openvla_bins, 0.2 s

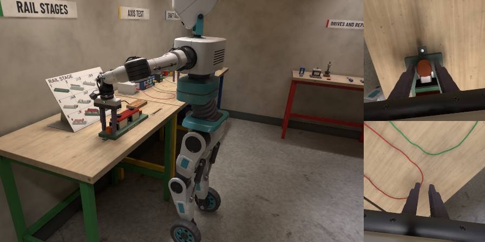R -47 -324 1994, -5 92 38, 97 -4 22, 22. L -369 41 1282, -5 92 38, -93 -18 31, 50. Base. Camera 588, 5 -92 -38

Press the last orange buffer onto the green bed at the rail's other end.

128 128 128 128 128 128 45 128 123 126 128 128 128 101 128 128 128
